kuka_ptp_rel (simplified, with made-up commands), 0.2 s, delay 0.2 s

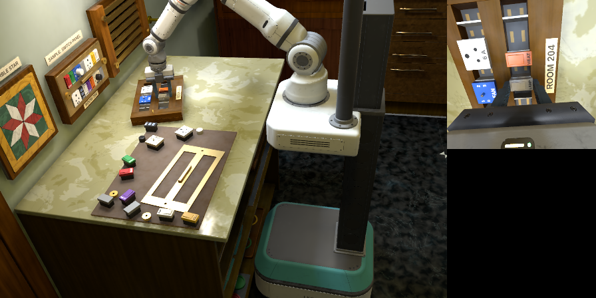R joints 8 49 91 0 40 -116, 651 -79 58, 1 0 -100, -95 -32 -1, 46. Torso joints 580. Base. Camera -88 1347 940, 27 -75 -60, -96 -26 -9

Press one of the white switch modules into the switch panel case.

PTP_REL {A1 0.01, A2 0.05, A3 -0.08, A4 0.01, A5 0.05, A6 -0.01}
GRIP(56.7)
